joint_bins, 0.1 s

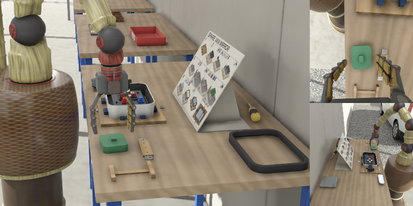R joints 80 10 36 96 0 37 26, 118 -508 65, 0 0 -100, 96 -28 0, 98. Torso joints 229. Base. Camera -539 -1807 658, 50 80 -33, 85 -53 1

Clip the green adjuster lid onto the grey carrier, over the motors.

128 128 128 128 128 128 128 189 128 128 128 128
